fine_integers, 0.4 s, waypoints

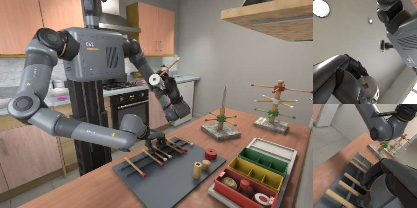R 448 36 51, 3 19 -98, 15 97 19, 22, tips 17 27 124, 25 66 124, 6 66 124, -13 40 67. L 389 105 360, -16 -90 41, 26 -44 -86, 46, tips 17 -11 124, 26 -74 124, 6 -73 125, -14 -43 56. Base. Camera 873 -457 474, -62 72 -30, 76 65 0
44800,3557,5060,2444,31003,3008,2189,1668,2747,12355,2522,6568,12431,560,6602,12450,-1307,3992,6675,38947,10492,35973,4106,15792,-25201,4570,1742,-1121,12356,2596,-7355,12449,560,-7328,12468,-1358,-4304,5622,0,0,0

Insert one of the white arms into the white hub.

44800,3557,4860,2444,31002,3010,1651,1668,3147,12355,2522,6168,12431,560,6202,12450,-1311,3992,6685,38947,10492,35973,4154,15766,-25174,3109,2253,-5608,11038,2492,-5310,11924,560,-5229,11668,-1350,-4313,5624,-2,0,2
